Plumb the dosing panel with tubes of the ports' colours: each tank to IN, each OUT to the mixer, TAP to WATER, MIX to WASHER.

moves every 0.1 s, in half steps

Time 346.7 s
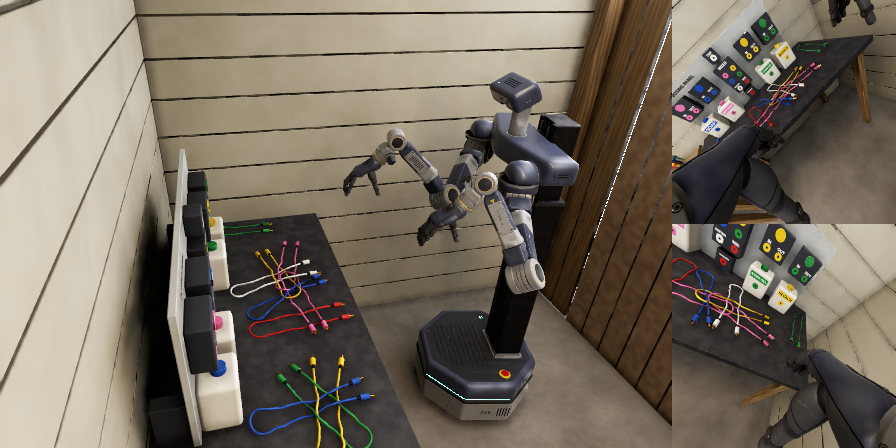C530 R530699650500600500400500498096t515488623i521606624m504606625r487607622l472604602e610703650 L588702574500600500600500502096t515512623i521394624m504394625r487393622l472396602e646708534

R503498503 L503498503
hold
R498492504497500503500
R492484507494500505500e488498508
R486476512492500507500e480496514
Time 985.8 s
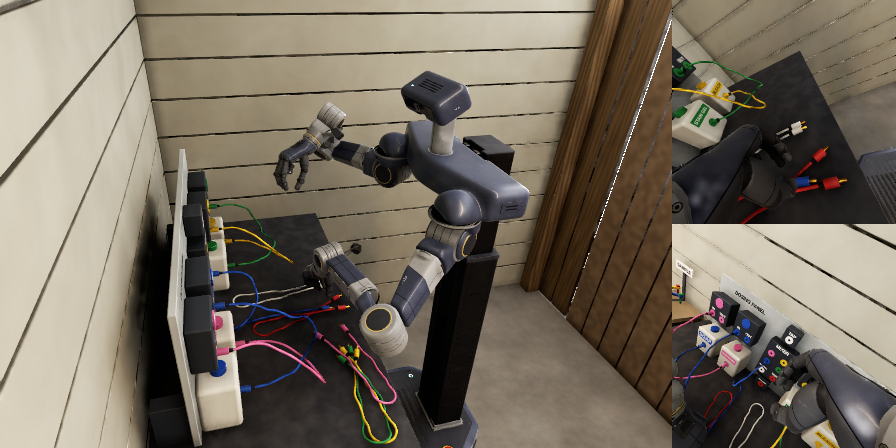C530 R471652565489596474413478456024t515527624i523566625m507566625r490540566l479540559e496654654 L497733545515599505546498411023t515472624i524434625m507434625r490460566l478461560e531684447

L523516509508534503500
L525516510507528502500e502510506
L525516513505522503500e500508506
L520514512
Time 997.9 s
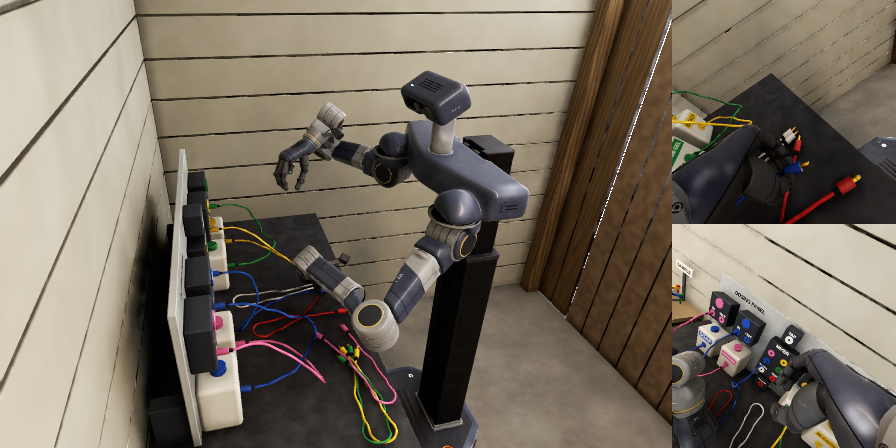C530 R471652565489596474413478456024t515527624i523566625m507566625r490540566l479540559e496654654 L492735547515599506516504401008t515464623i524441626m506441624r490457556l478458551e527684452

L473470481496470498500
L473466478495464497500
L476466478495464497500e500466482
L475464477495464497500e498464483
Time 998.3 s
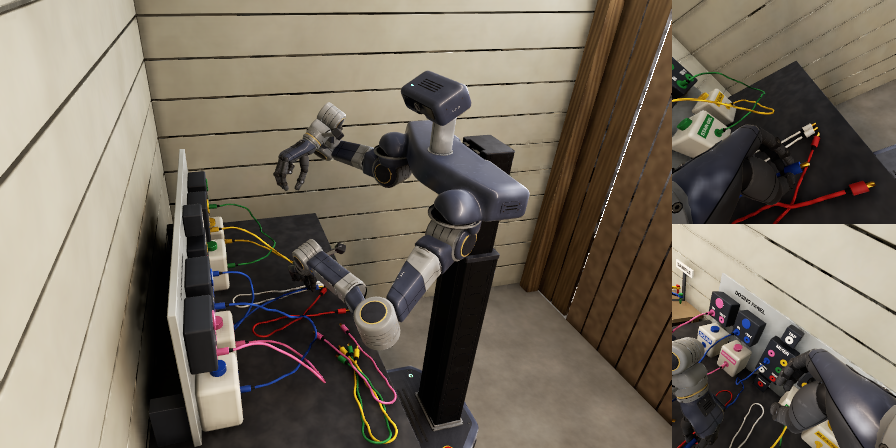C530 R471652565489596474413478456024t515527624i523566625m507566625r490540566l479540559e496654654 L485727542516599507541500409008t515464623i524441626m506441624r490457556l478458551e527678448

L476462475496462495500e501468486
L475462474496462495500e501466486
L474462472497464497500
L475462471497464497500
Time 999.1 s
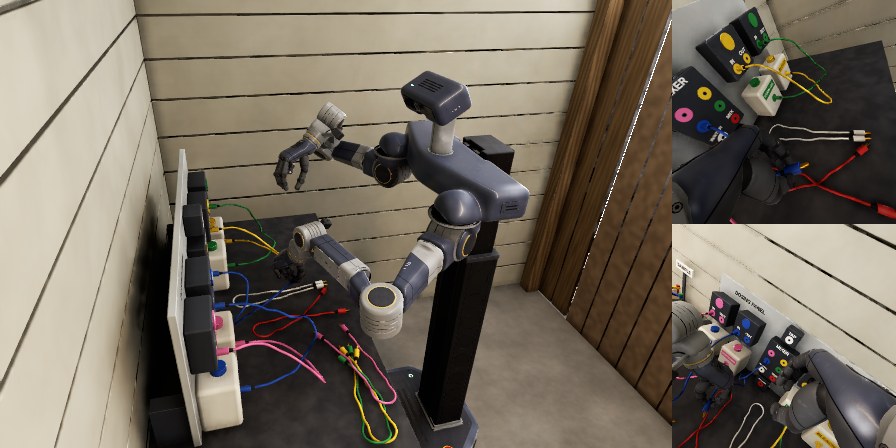C530 R471652565489596474413478456024t515527624i523566625m507566625r490540566l479540559e496654654 L474710530517598511583492445007t515463623i524442625m506441624r490457556l478458551e528665443

L478462469498462494500t501490497e497464497
L480464470498462494500t500497499m500502500r499500500e497464497
L480466470500464494500t499508504i501499502m501498503r500503510l501503509e499470498
L481468469500464494500t500506504i501500502m501500503
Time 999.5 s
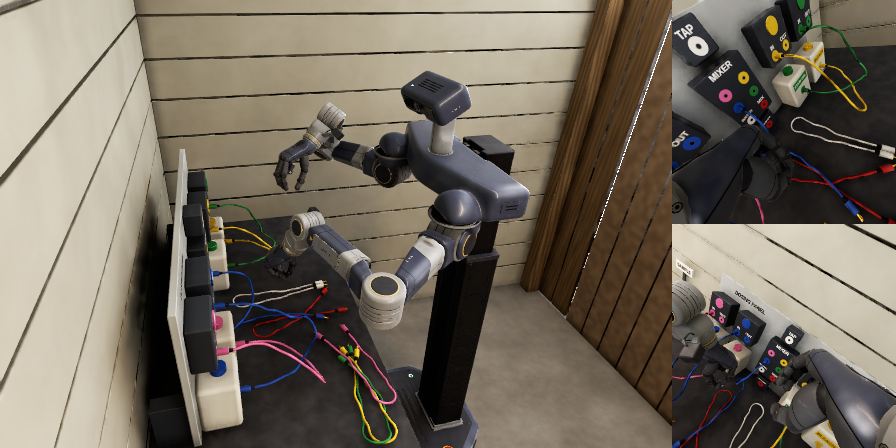C530 R471652565489596474413478456024t515527624i523566625m507566625r490540566l479540559e496654654 L469703524518597516595487471000t515457621i523446624m506446623r490458558l478459553e528657442

L484470469500462494500t500503503i501502501m500501502
L484472472500462494500t500497501i500504500m500505500l500500502
L486476475499470496500i500502499m500501499
L495488488500486497500t501490497i499506498m500505498r500499499l500500499
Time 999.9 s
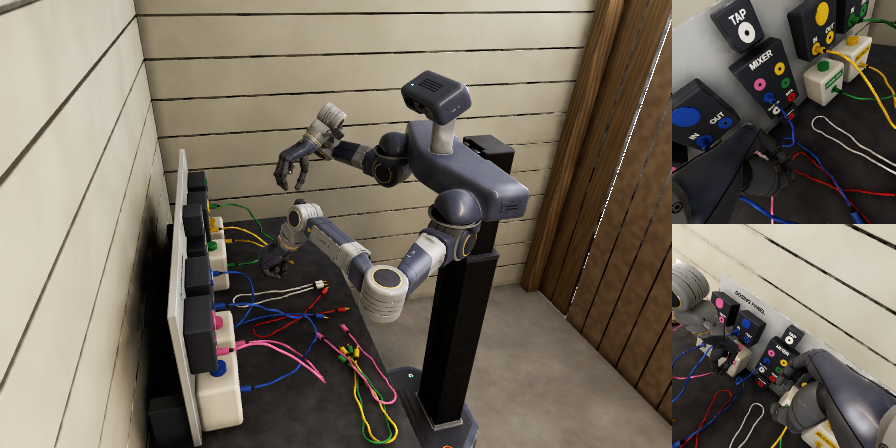C530 R471652564489596474413478456024t515527624i523566625m507566625r490540566l479540559e496654654 L465697518517596520598483495000t515460625i524448626m506448625r490460566l479461560e528653442

Lt502482493i498509497m499508496r500500497l501500497
L503498500500500500500t502480491i497511496m499510495r500500497
Lt501490496i498506498m499505498r500500497l501499497 B500505500
Lt500499499i499501499m500501500r500500497l501500497 B500517500
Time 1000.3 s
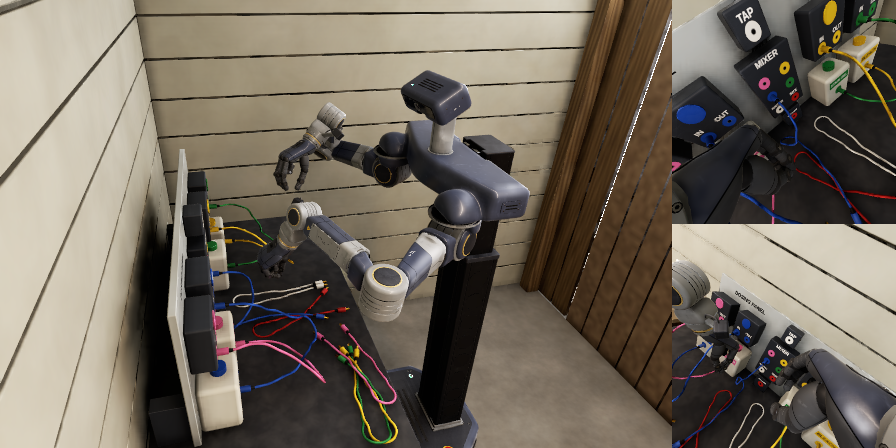C530 R471652564489596474413478456024t515527624i523566625m507566625r490540566l479540559e496654653 L464696517517596521598482499000t515456623i524451625m506450624r490460563l479461557e528652441

Lr500500497 B500532500
Lr500499498l500500498 B500545500
Lm500501500l500499499 B500552500
B500554500
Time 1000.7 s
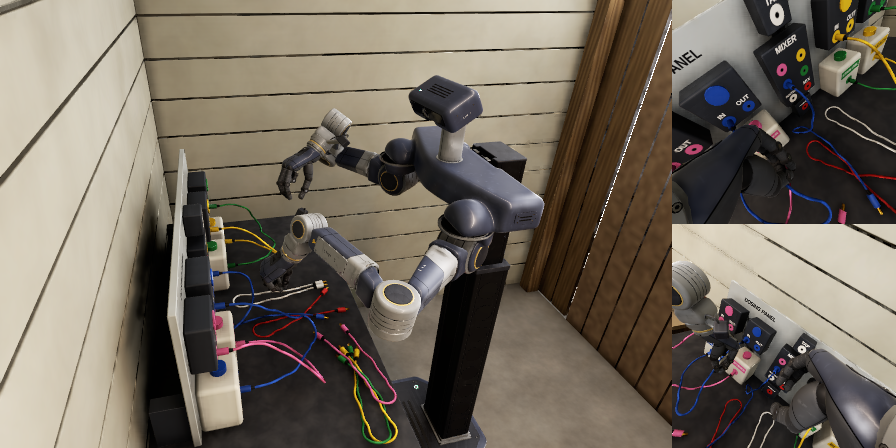C530 R474652550489596474413478456024t515527624i523566625m507566625r490540566l479540559e500653636 L468696503517596521598482499000t515458624i524450625m506449625r490460560l479461554e533653424

Li500502500l500499500 B500548499
Lr499499501 B500537499
Li499502499l500500501 B500523500
Li499502499
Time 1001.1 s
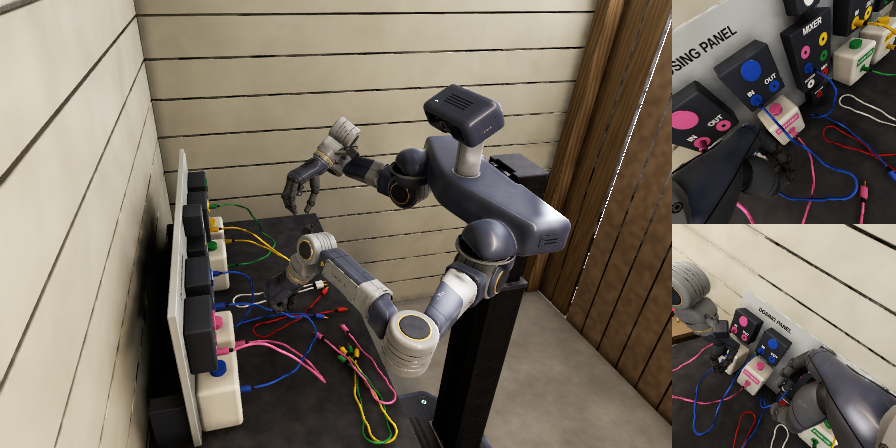C530 R480652529489596475413478456024t515527624i523566625m507566625r490540566l479540559e505654620 L473696482517596522598483499000t515458624i524450625m506449625r490459560l479460554e536652408

hold
hold
hold
hold
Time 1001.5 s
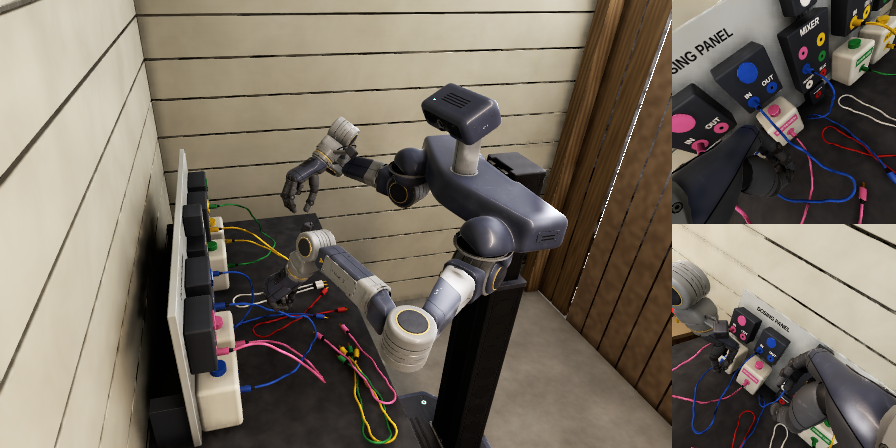C530 R479652531489596474413478456024t515527624i523566625m507566625r490540566l479540559e505654620 L473696484517596521598482499000t515458624i524450625m506449625r490458561l479460555e536652408

hold
hold
hold
hold
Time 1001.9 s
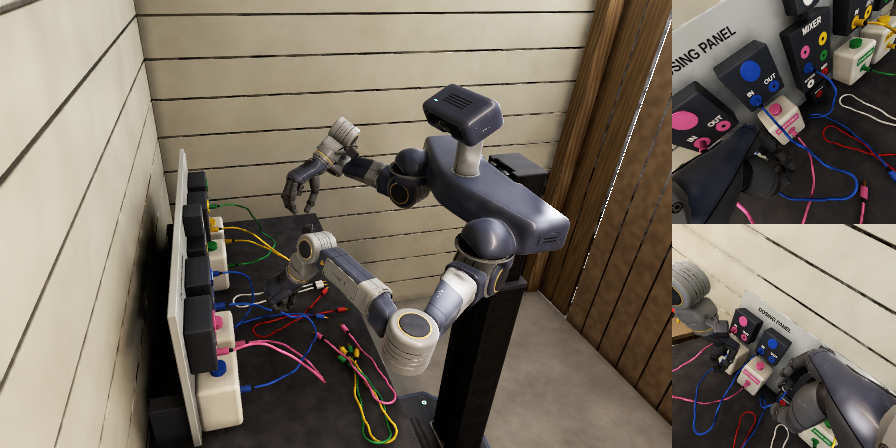C530 R479652530489596474413478456024t515527624i523566625m507566625r490540566l479540559e505654620 L473696483517596521598483499000t515458624i524450625m506449625r490458561l479460555e536652408

R497508503500496500500
R490520501503492500500
R480540496504484499500
R475558492506476498500
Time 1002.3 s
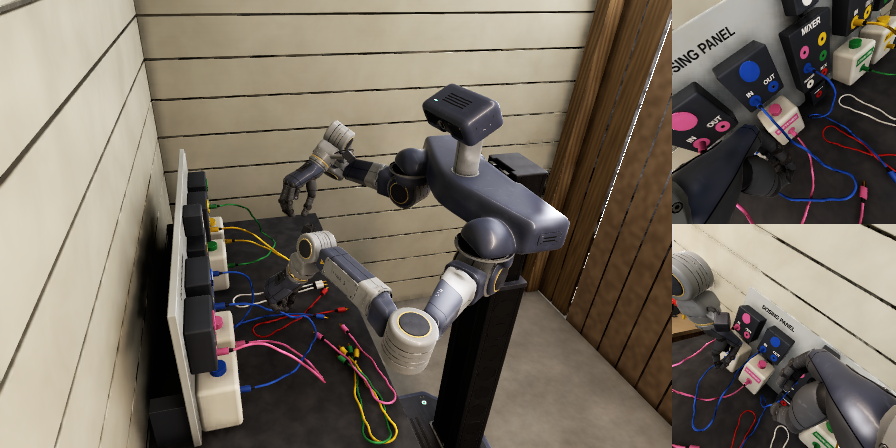C530 R477657530491596475416479450024t515527624i523566625m507566625r490540566l479540559e505659620 L473696483517596521598483499000t515458624i524450625m506449625r490458561l479460555e536652408

R478574487509470498500
R484584482510466499500e507560489
R490590479510466499500e511558491
R494594481510468499500e512560490
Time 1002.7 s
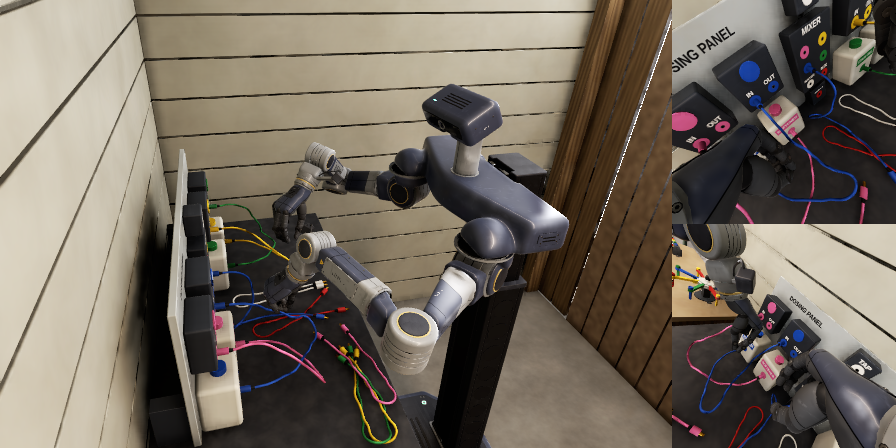C530 R473675527498598481431485430024t515527624i523566625m507566625r490540566l479540559e507673618 L473696483517596521598482499000t515458624i524450625m506449625r490458561l479460555e536652408

R497596484508470501500e518560490
R498598491508470501500e522558492
R500598500508470501500e527554495
R501598507507470502500e531550497
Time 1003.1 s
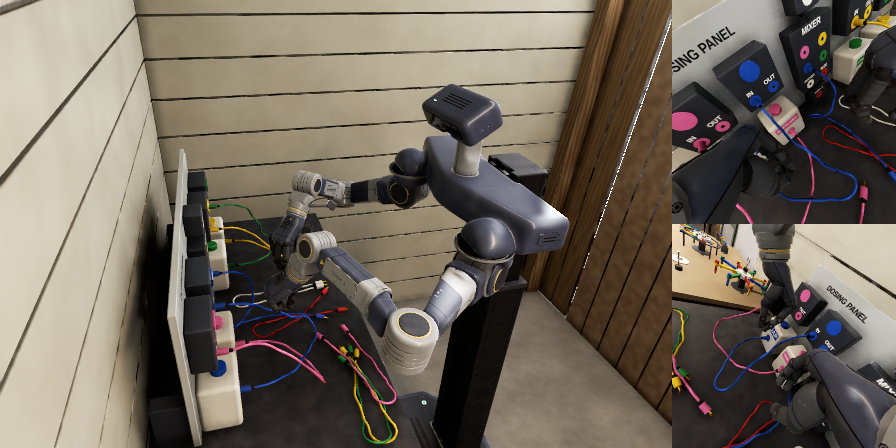C530 R472697525502599488449490415024t515527624i523566625m507566625r490540566l479540559e512686616 L473696483517596521598482499000t515458624i524450625m506449625r490458561l479460555e536652408

R502598514508470503500e534544500
R507596520508470503500e535538501
R511592525508470503500
R516588528508470503500
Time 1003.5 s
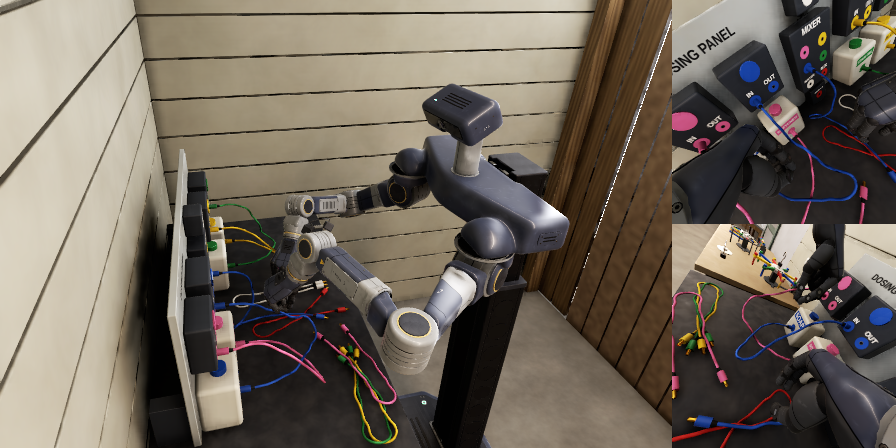C530 R473719529503600494470495405024t515527624i523566625m507566625r490540566l479540559e520695617 L473696483517596521598483499000t515458624i524450625m506449625r490458561l479460555e536652408

R522578526507472505500
R527568522507476505500
R528554518505482503500e526512506
R527540513504488502500
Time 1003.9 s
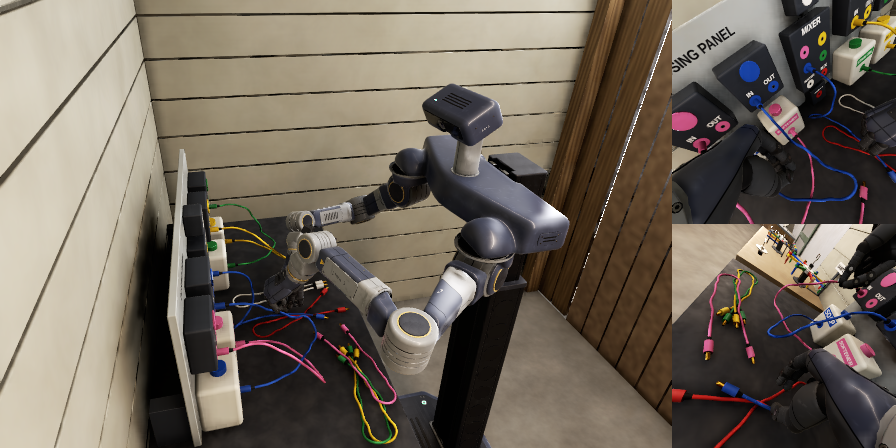C530 R477733534501600498486499401024t515527624i523566625m507566625r490540566l479540559e528700617 L473696483517596521598482499000t515458624i524450625m506449625r490458561l479460555e536652408

R522526507
R515514503501498502500
R508504501
hold
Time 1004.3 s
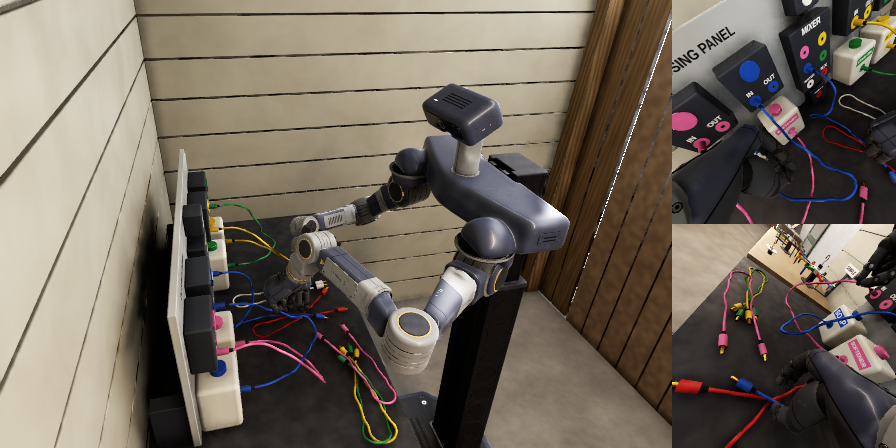C530 R481738535500600500491500400024t515527624i523566625m507566625r490540566l479540559e531702618 L473696483517596521598482499000t515458624i524450625m506449625r490458561l479460555e536652408

hold
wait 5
R513504497499502496500
R525508495498504494500t500501500i500501500
R538514492495508491500i500500501
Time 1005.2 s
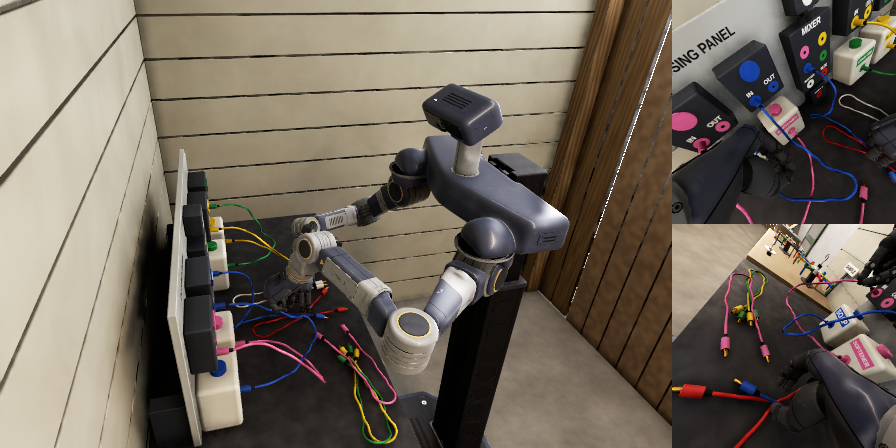C530 R483739535502600499489499401024t515528624i523566625m507566625r490540566l479540559e533703618 L473696483517596521598482499000t515458624i524450625m506449625r490458561l479460555e536652408

R546518489495510488500i500501500
R551518488494510487500i500499500
R551518488494510487500
R542520490497510490500
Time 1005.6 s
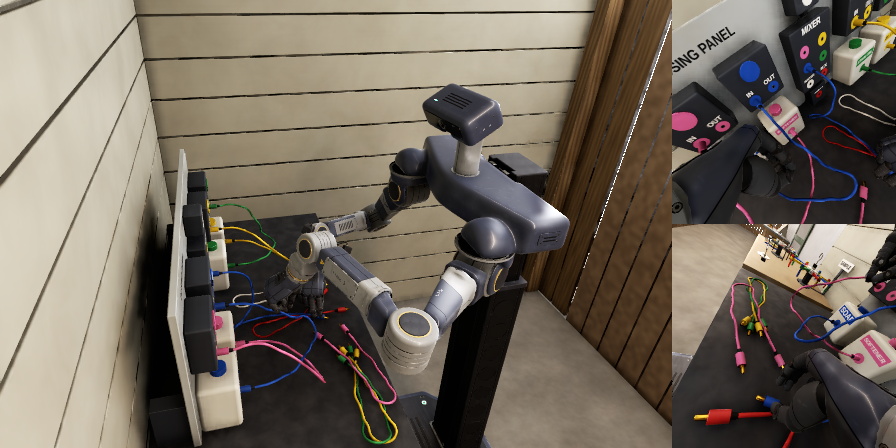C530 R493743533510599495482496402023t515528624i524566625m507566625r490540566l479540559e542708617 L473696483517596521598482499000t515458624i524450625m506449625r490458561l479460555e536652408

R529520494498506491500
R516520497499504496500
R507520499
R502516499
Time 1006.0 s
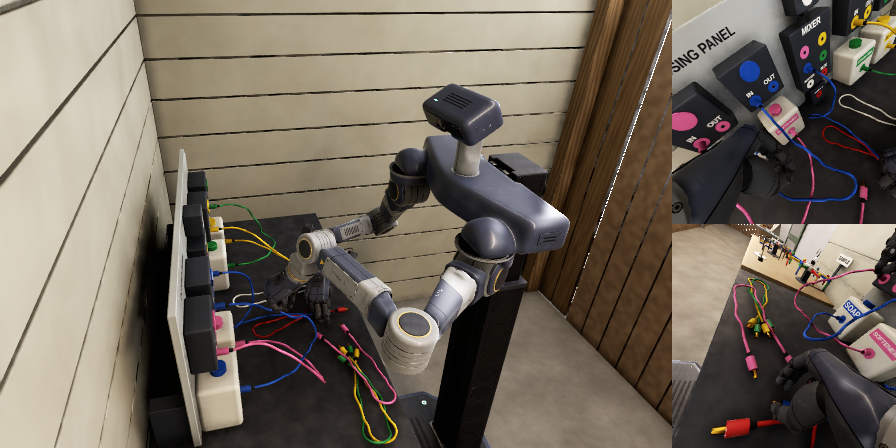C530 R498748531515599492477496403023t515528624i524566625m507566625r490540566l479540559e547710616 L473696483517596521598482499000t515458624i524450625m506449625r490458561l479460555e536652408

R500510497
R502504490
R504500483
R505500478
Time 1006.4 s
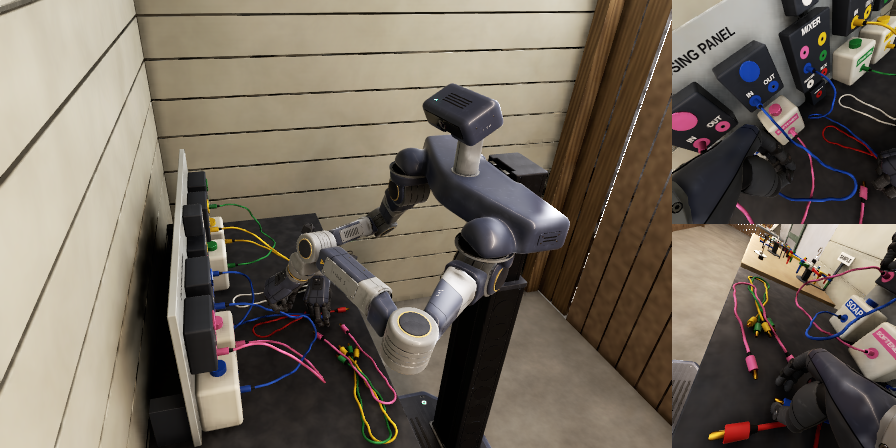C530 R498749529515599493477496403023t515528624i524566625m507566625r490540566l479540559e546710615 L473696483517596521598483499000t515458624i524450625m506449625r490458561l479460555e536652408

R503500479
R501500489
R499500498
R494500508
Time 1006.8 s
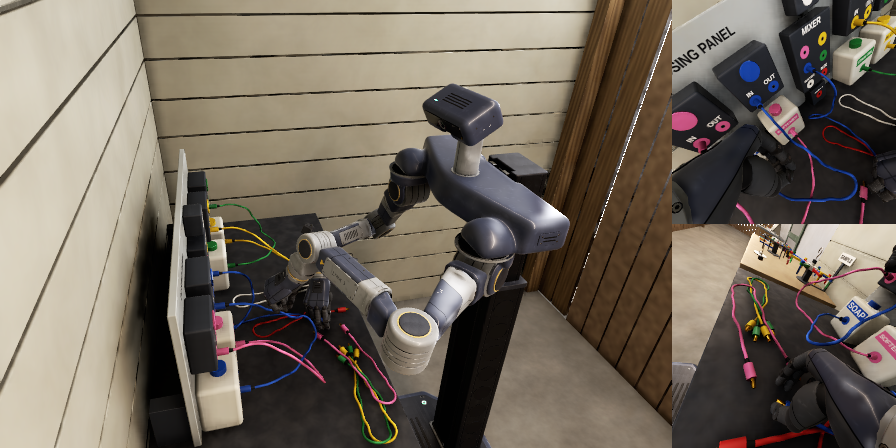C530 R498749527515599493477496403023t515528624i524566625m507566625r490540566l479540559e544711613 L473696483517596521598482499000t515458624i524450625m506449625r490458561l479460555e536652408

R490500513
R488500513
R485500510
R484500506
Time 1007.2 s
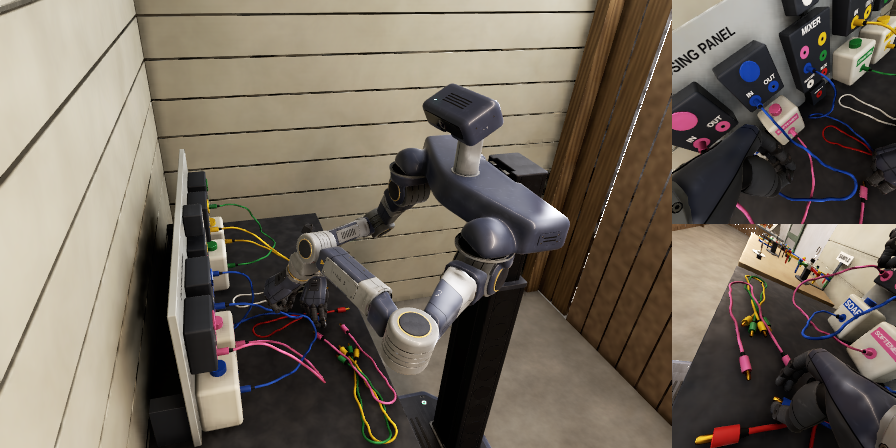C530 R495749529514599492477496403022t515529624i524566625m507566625r490540566l479540559e544710614 L473696483517596521598483499000t515458624i524450625m506449625r490458561l479460555e536652408

R484500506
R485500505
R491500502t499499500
Rm499500500
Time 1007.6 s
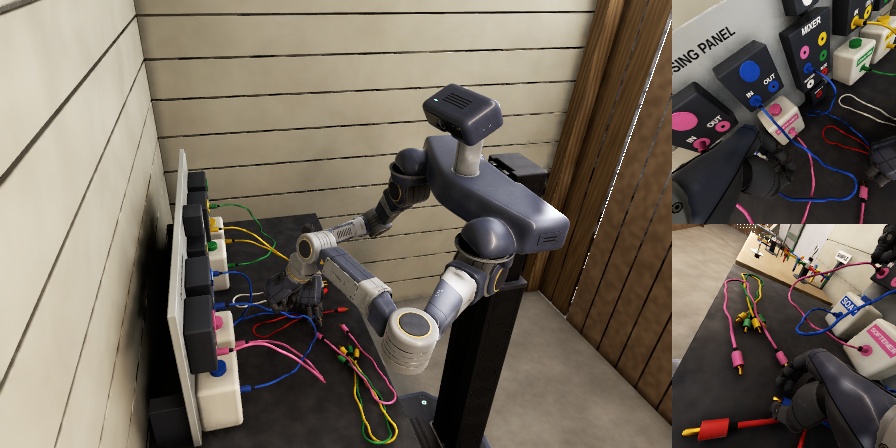C530 R492749530515599492477496403022t515529624i524566625m507566625r490540566l479540559e541710614 L473696483517596521598482499000t515458624i524450625m506449625r490458561l479460555e536652408

hold
R501500502
hold
hold
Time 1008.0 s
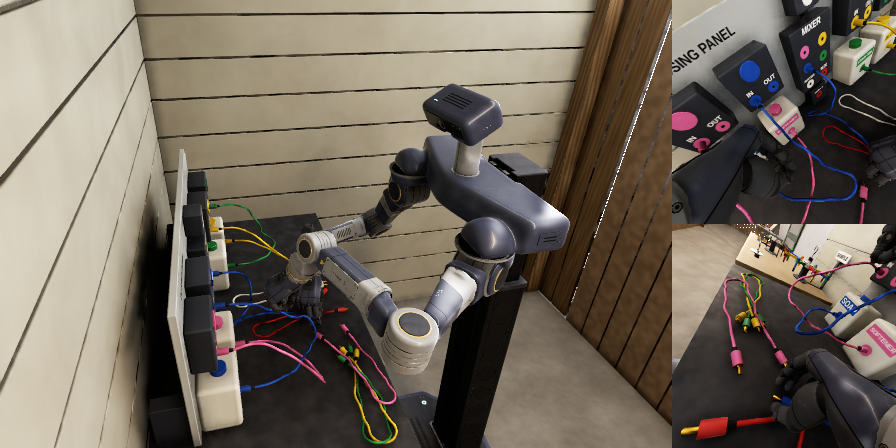C530 R491749530515599492477496403023t515528624i524566625m506566625r490540566l479540559e541710614 L473696483517596521598483499000t515458624i524450625m506449625r490458561l479460555e536652408

R503500503m501499501
R502500506t499499501
R502500509
R502500509
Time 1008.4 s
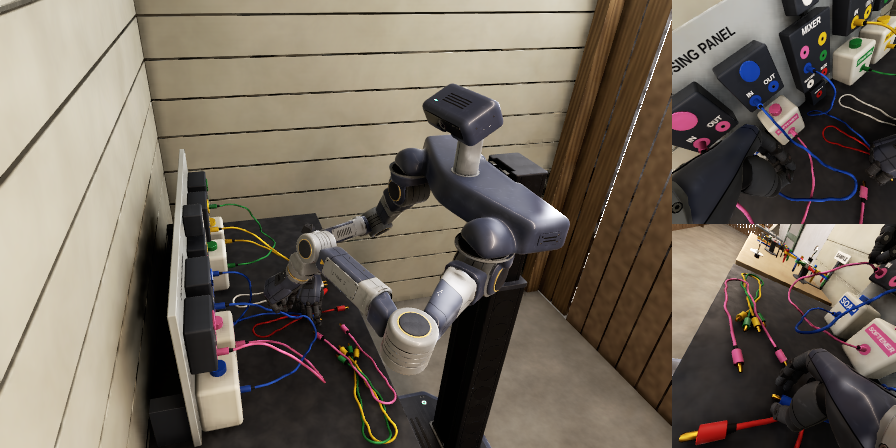C530 R491749531514599492477496403023t515528625i524566625m507566626r490540566l479540559e542710614 L473696483517596521598482499000t515458624i524450625m506449625r490458561l479460555e536652408

R498502507t500501500
R491502505e487494503
R486502502t500500499m500500499
R486500499
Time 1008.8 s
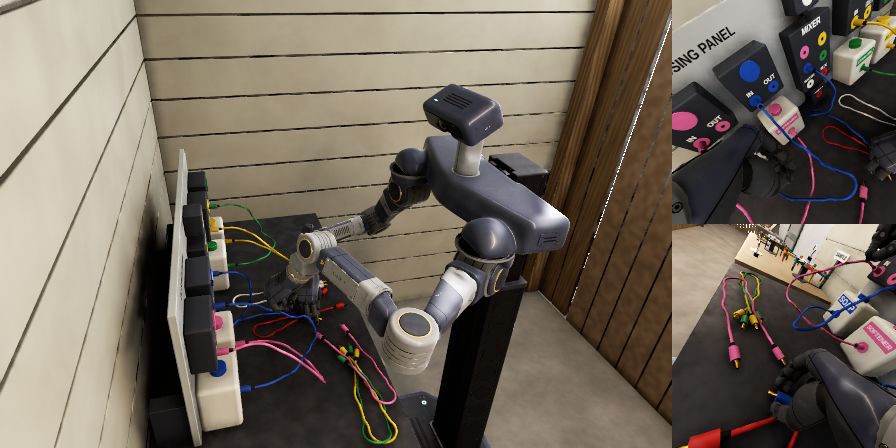C530 R489749532515599493477496403022t515528624i524566625m507564625r490540566l479540559e540709615 L473696483517596521598483499000t515458624i524450625m506449625r490458561l479460555e536652408

R486500496
R488500495
R490500495
R493500498
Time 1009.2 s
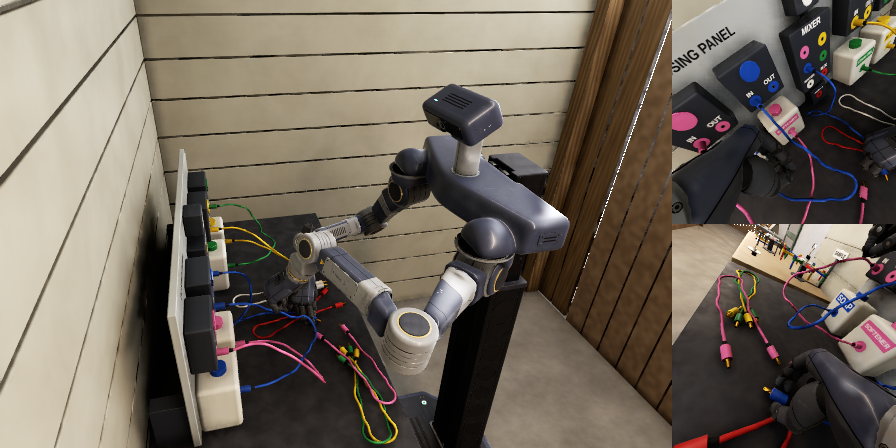C530 R486749531515599493477496403023t516528624i524566625m507565625r490540566l479540559e538709614 L473696483517596521598483499000t515458624i524450625m506449625r490458561l479460555e536652408

hold
hold
hold
R501500502500504500500t500503500i500498500m500499500
R498500504500510500500t500510498i500495499m499496499r500500497l500500498
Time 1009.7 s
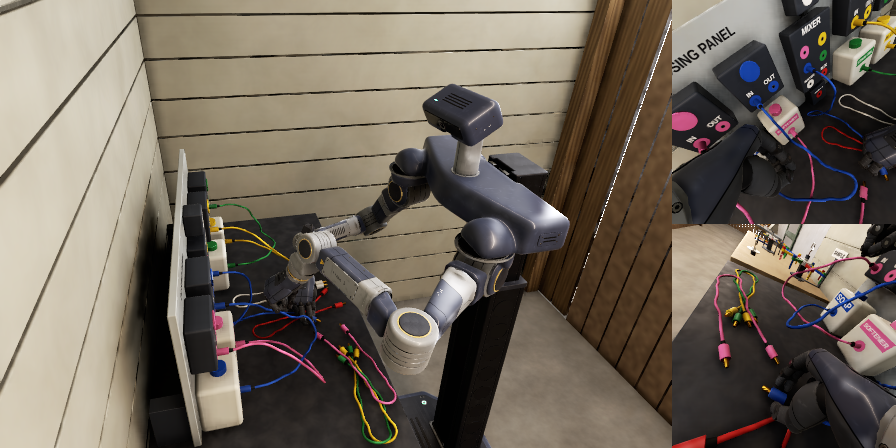C530 R486749531515599492476496403022t516528624i524565625m507565625r490540566l479540559e538709614 L473696483517596521598483499000t515458624i524450625m506449625r490458561l479460555e536652408

R497500505498512501500t500509498
R498500504498510501500t500508498i500496499m500496499r500500497l501500497
R498498501500506500500t499495501i500502500m500502501r500500502l500500502
Rt499494502i500502501r500500502l500500502
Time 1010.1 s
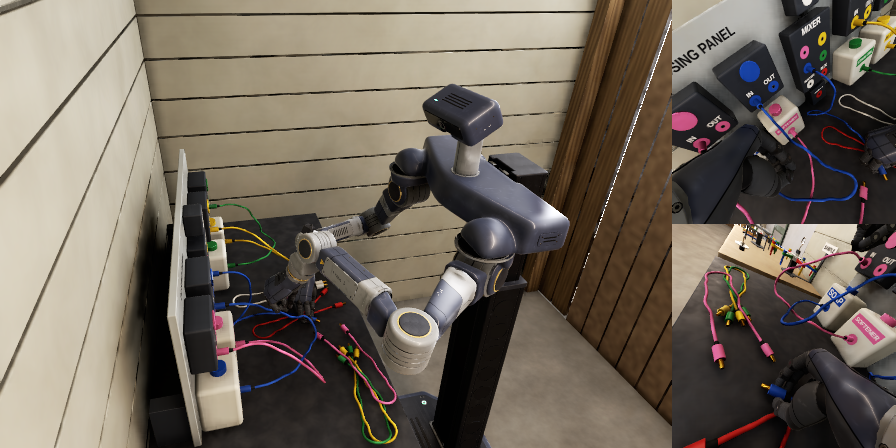C530 R485750532514599491469495405014t515534623i524563625m506562624r490540563l479540557e540710614 L473696483517596521598482499000t515458624i524450625m506449625r490458561l479460555e536652408

Rt499493502m500503502
Rt500501501i500497501m500497501r500500501l501500501
Rt500505500i500494500m500495500
Rt500507500i500493500m500494500
